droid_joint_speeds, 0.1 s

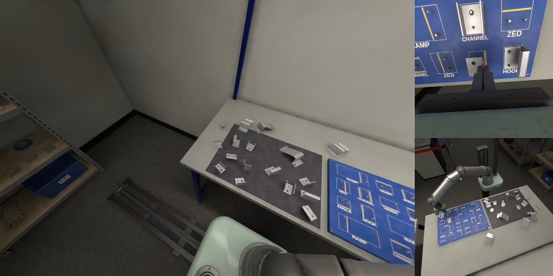R joints 64 56 -1 54 1 70 -64, 337 -618 71, -1 1 -100, -1 -100 -1, 1. Torso joints 507. Base. Camera 0 186 660, 56 30 -77, 47 -88 0

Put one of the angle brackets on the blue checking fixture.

[0.00, 0.03, 0.00, -0.04, 0.00, 0.00, 0.00, 1.00, -0.001, 0.000, 0.000, 0.00]
